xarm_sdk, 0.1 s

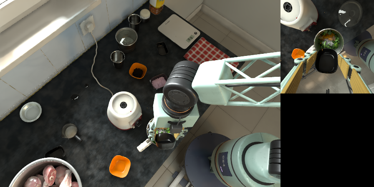R 524 -111 215, 0 20 -98, -100 -1 0, 79. Base. Camera 654 7 966, -5 -36 -93, -100 3 4
arm.set_servo_cartesian([523.9, -110.6, 214.9, 180.0, 11.6, -89.7])
arm.set_gripper_position(383)
base.move(0.0, 0.0, 0.0)

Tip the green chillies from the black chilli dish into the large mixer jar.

arm.set_servo_cartesian([523.8, -100.6, 217.9, 180.0, 1.6, -89.6])
arm.set_gripper_position(358)
